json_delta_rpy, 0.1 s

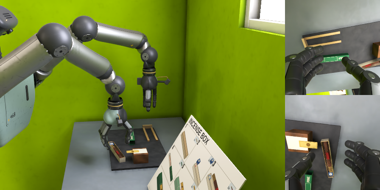R 474 90 99, -2 3 -100, -90 -43 0, 65, tips 0 -47 145, 23 35 147, 0 35 147, -23 33 147. L 583 343 171, 0 0 -100, 0 -100 0, 39, tips 0 29 145, 23 -28 147, 0 -28 147, -23 -28 147. Base. Camera 705 -1079 637, -10 95 -28, 99 11 0

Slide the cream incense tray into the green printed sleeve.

{"right": {"position": {"x": 0.4, "y": 5.7, "z": -1.2}, "rotation": {"roll": -0.3, "pitch": 0.1, "yaw": 0.4}, "grip": 0.38, "thumb": {"thumb_x": 0.0, "thumb_y": 2.7, "thumb_z": 0.0}}}
